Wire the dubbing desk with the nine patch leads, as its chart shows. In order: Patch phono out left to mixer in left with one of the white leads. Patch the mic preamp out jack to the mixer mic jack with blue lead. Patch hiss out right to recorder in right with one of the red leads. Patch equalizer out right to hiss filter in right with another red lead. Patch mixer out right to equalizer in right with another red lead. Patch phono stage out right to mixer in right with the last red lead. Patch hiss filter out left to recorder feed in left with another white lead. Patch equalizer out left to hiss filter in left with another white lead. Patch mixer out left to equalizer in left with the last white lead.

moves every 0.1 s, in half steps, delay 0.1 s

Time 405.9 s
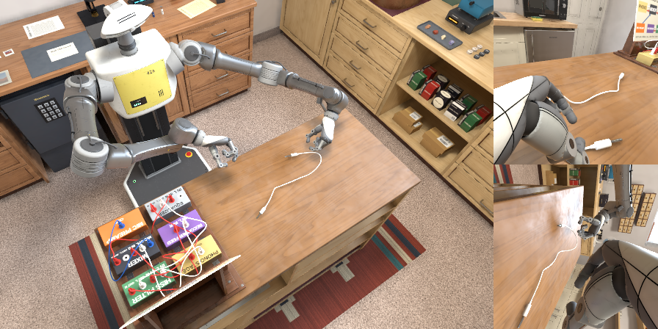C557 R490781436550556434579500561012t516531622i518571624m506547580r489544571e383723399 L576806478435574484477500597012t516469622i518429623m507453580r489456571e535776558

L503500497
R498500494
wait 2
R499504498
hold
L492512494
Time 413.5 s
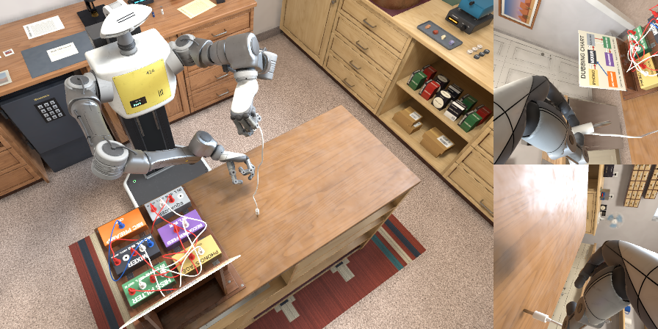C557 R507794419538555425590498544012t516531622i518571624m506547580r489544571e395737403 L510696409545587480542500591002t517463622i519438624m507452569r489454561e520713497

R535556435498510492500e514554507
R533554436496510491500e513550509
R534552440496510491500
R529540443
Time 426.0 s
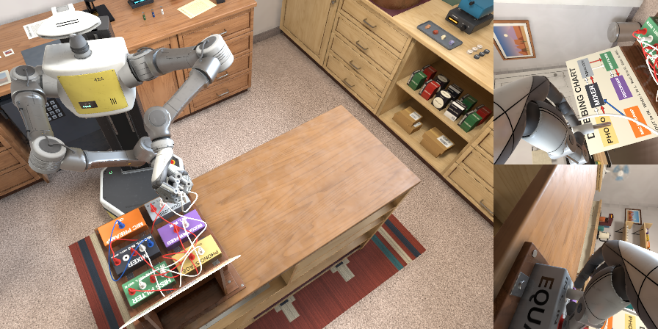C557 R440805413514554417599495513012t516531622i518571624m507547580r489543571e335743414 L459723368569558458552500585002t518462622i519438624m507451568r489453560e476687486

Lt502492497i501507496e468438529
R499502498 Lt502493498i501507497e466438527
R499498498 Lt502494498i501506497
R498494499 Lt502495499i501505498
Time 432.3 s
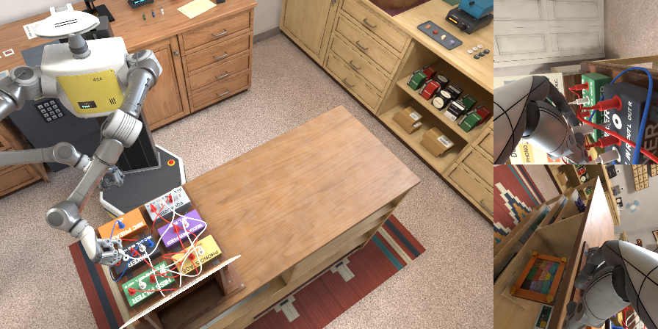C557 R372803420520585452593499538012t516531622i518571624m507547580r489543571e260735408 L398791349581557514481501598002t517463622i519438624m507452569r489454561e402725429

L499518498491500490500e503512497
L501518498t502494498e512508499
L503518497t502495499
L501518498t502495499
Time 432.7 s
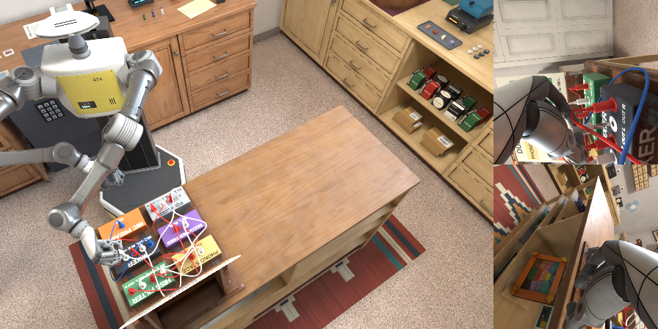C557 R372803420520585452593499538012t516531622i518571624m507547580r489543571e260736408 L398794350583554512482506598002t517463622i519438624m507452569r489454561e403730428

L501518498t502495499
L501520498t503495498i501505498
Lt503495498
Lt502495499
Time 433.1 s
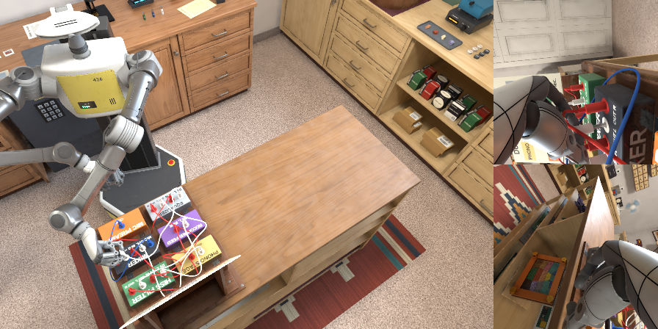C557 R372803420520585452593499538012t516531622i518571624m507547580r489543571e260735408 L398796350583554512482506598002t518463622i519438624m507452569r489454561e402731428

hold
hold
L501508496t501493498i501507497m500500501r500500501
L501510496t501488496i502512494
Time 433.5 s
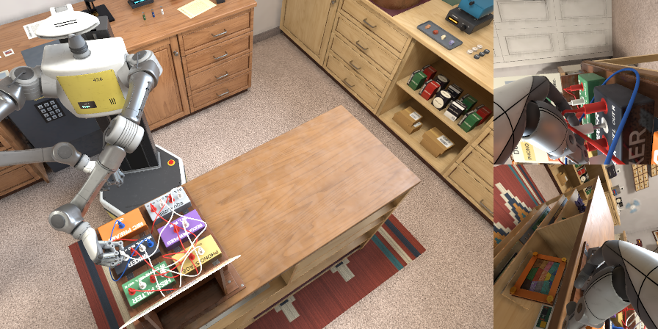C557 R372803420520585452593499538012t516531622i518571624m507547580r489543571e260735408 L398797350583554512482506598002t517463623i519438624m507452569r489454561e402732428

L501516498t502482492i503518490
L503524497t502479491i504521488m500500499r500500499
L503530497t503476489i504524485
L501534498t503473487i504527482r500499499
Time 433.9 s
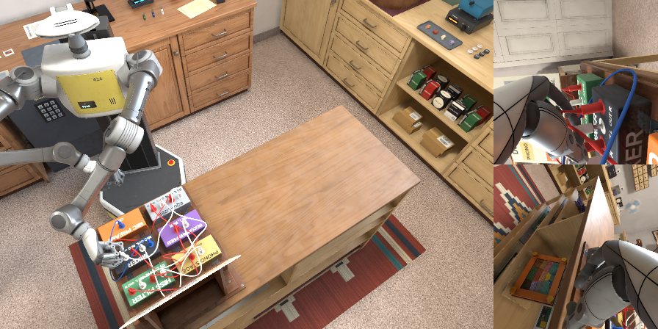C557 R372803420520585452593499538012t516531622i518571624m507547580r489543571e260736408 L398799350583554512482507598000t518461622i520439623m507452569r489454561e402734428

L501532498t504469484i506529479m500500499r500499499
L501538496t504466482i507531477
L501544496t505465481i508532476
L501544496t505465481
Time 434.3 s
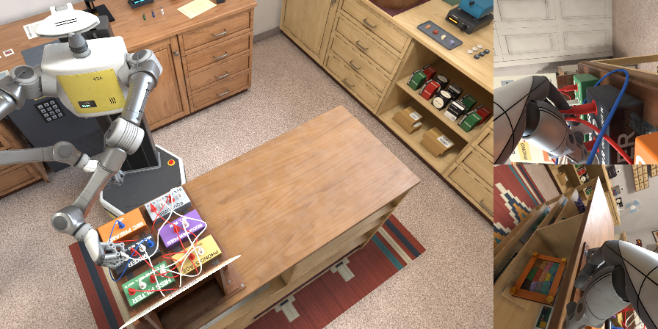C557 R372803420520585452593499538012t516531622i518571624m507547580r489543571e260736408 L398802350583555512481507598000t518462621i519439623m507451568r489453560e402736428

L499534496t505465481
Lt505465481
L499532496t505465481
Lt505465481
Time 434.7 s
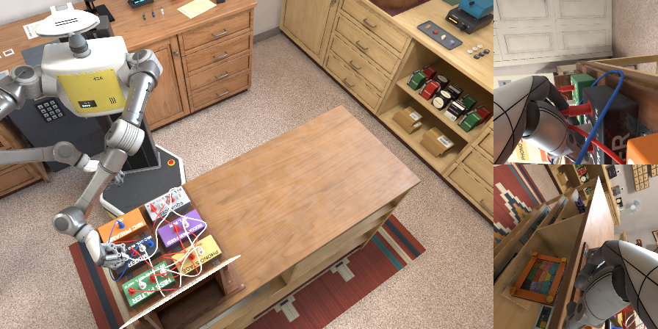C557 R372803420520585452593500538012t516531622i518571624m507547580r489543571e260736408 L398802350583555512481507598000t518462621i519439622m507451568r489453560e402737428

Lt505465481
Lt505465481
Lt505465481
Lt505465481
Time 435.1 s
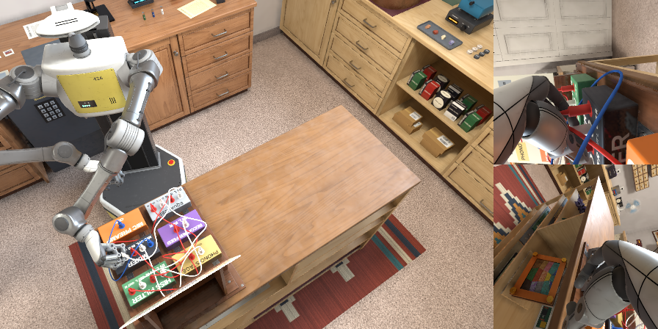C557 R372803420520585452593500538012t516531622i518571624m507547580r489543571e260736408 L398802350583555512481507598000t518462621i519439622m507451568r489453560e401737428

Lt505465481
Lt505465481
Lt505465481
Lt505465481
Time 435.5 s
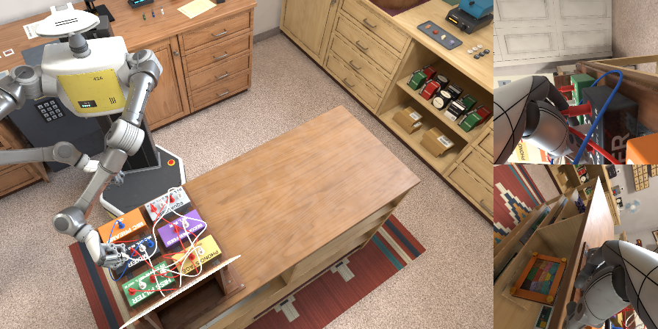C557 R372803420520585452593500538012t516531622i518571624m507547580r489543571e260736408 L398802350583555512481507598000t518462621i519439622m507451568r489453560e401737428

Lt505465481
Lt505465481
Lt505465481
Lt505465481
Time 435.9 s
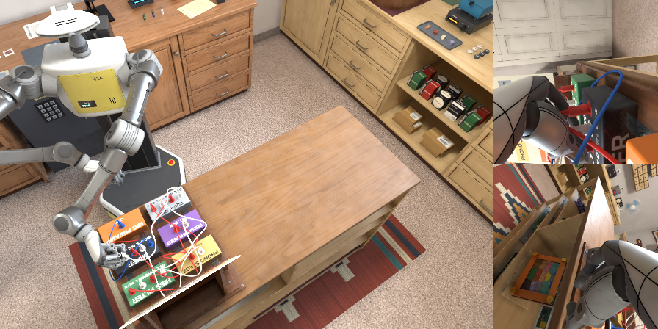C557 R372803420520585452593500538012t516531622i518571624m507547580r489543571e260736408 L398802350583555512481507598000t518462621i519439622m507451568r489453560e401737428

Lt505465481
Lt505465481
Lt505465481
Lt505465481
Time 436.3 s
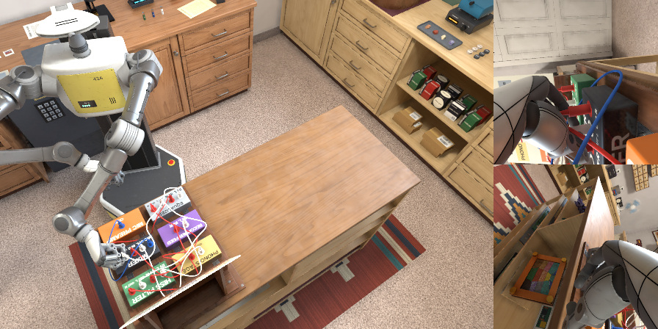C557 R372803420520585452593500538012t516531622i518571624m507547580r489543571e260736408 L398802350583555512481507598000t518462621i519439622m507451568r489453560e401737428

Lt505465481
Lt505465481
Lt505465481
Lt505465481
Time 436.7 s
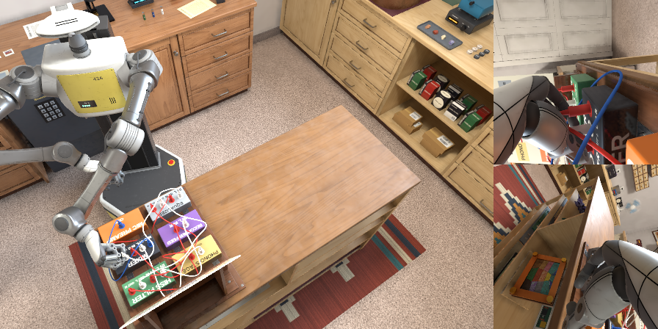C557 R372803420520585452593500538012t516531622i518571624m507547580r489543571e260736408 L398802350583555512481507598000t518462621i519439622m507451568r489453560e401737428

Lt505465481
Lt505465481
L499530496t505465481
L499524496502500499500t503472487i506525484m500501502r500501502
L501518496t501490496i502508495m500502504r500501505
L501510498500500500500t499505500i499492500m500503508r500504508
L501504498t499507501i499489501m500500509r500503507
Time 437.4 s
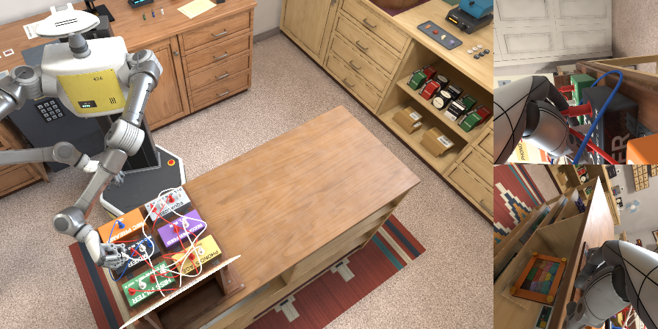C557 R372803420520585452593499538012t516531622i518571624m507547580r489543571e260735408 L398802350582555512481507598001t518463621i519439622m507453572r489455564e402737428

L501500498500500500500t499508501i498489502m500499508r500501506
L499494498t499505501i499495501m499498506
L496474499t500501500i499500500m499499504e502460501
L489448499502498499500i500502500e499444504
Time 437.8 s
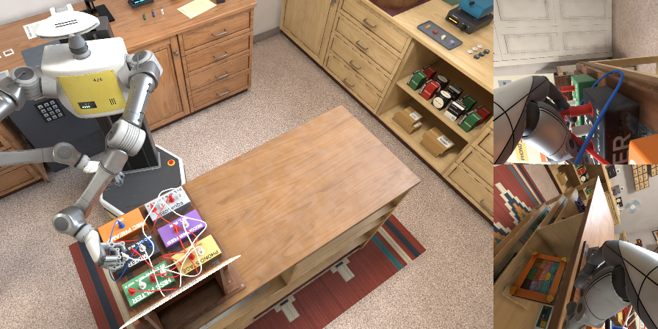C557 R372803420520585452593499538012t516531622i518571624m507547580r489543571e260735408 L398801350582556512481507598014t516470622i518428624m507453582r489457571e403734428

L484420502e498424507
L483404506502500501500m500500499e507414511
L489396513504500501500m500500498e517404518
L495396522504502501500e526402522
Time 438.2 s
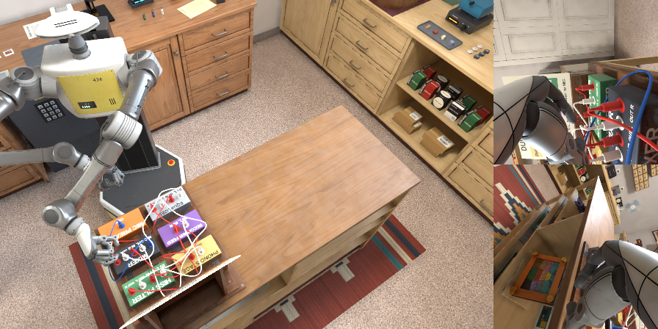C557 R372803420520585452593499538012t516531622i518571624m507547580r489543571e260735408 L394783351582556512481506598013t516470622i518429624m506453582r489456572e403720430

L505402534505512503500e554392532
L516410545505524505500e581386543
L525426549505534505500e598394553
L528446546505536505500e599416555
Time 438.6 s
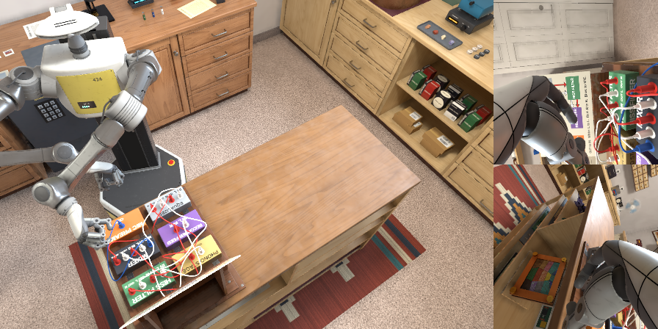C557 R372803420520585452593499538012t516531622i518571624m507547580r489543571e260735408 L395763359582557504493503600013t516470622i518429624m506453580r489456572e417700437

L524464535505530505500e581438549
L514478521505522505500e555456537
L504492507
L502500499502504501500
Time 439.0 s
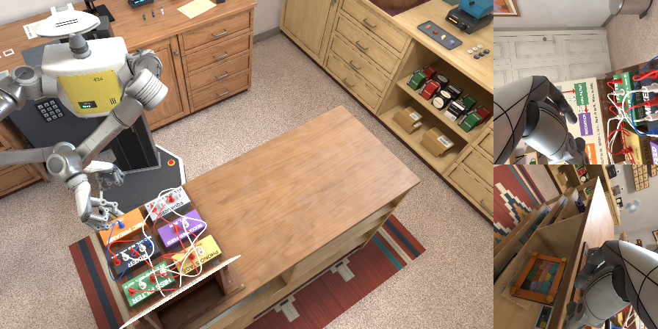C557 R372803420520585452593499538012t516531622i518571624m507547580r489543571e260735408 L399755365580559489513501599013t516470622i518429624m506453580r489456572e429692443

hold
hold
hold
hold
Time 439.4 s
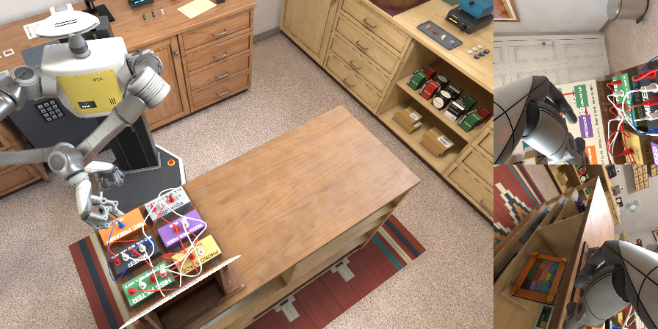C557 R372803420520585452593499538012t516531622i518571624m507547580r489543571e260735408 L399755365580559489514500599013t516470622i518429624m506453580r489456572e429692443

hold
L501504498
hold
hold
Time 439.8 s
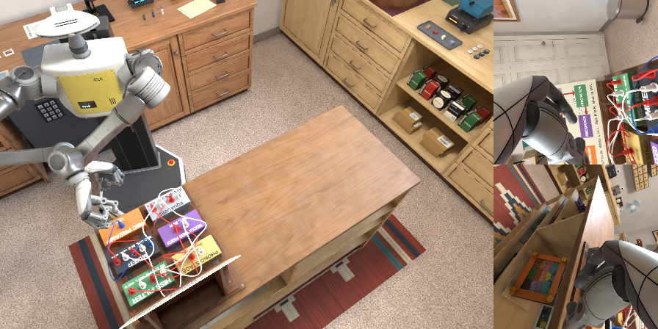C557 R372803420520585452593499538012t516531622i518571624m507547580r489543571e260735408 L399755365580559489514500599013t516470622i518429624m506453580r489456572e429692443

L501504498
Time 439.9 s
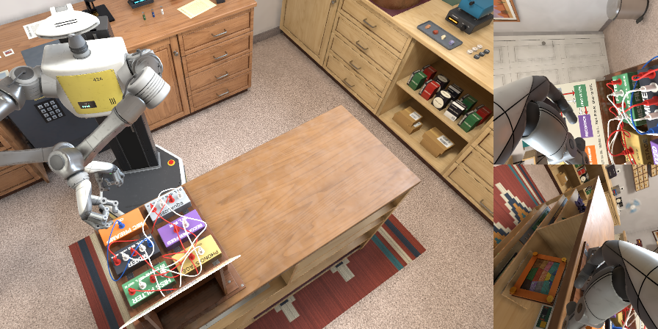C557 R372803420520585452593499538012t516531622i518571624m507547580r489543571e260735408 L399755366580559489514500599013t516470622i518429624m506453580r489456572e429692443

hold
hold
hold
L501504498
done
